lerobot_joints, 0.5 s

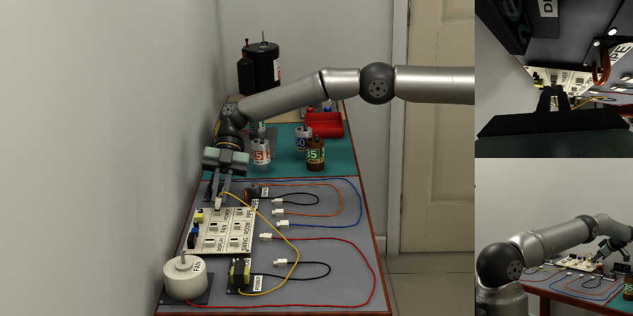R joints 7 79 3 29 48 73 63, 803 85 52, 15 73 -67, -98 0 -22, 13. Torso joints 476. Camera 590 1291 700, 12 -91 -41, -99 -9 -8
{"j1.pos": 6.7, "j2.pos": 79.3, "j3.pos": 2.6, "j4.pos": 29.2, "j5.pos": 48.0, "j6.pos": 73.3, "j7.pos": 63.0, "grip.pos": 12, "t1.pos": 475.5}

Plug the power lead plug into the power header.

{"j1.pos": 6.6, "j2.pos": 80.9, "j3.pos": 2.7, "j4.pos": 28.0, "j5.pos": 47.9, "j6.pos": 73.1, "j7.pos": 62.8, "grip.pos": 0, "t1.pos": 475.5}
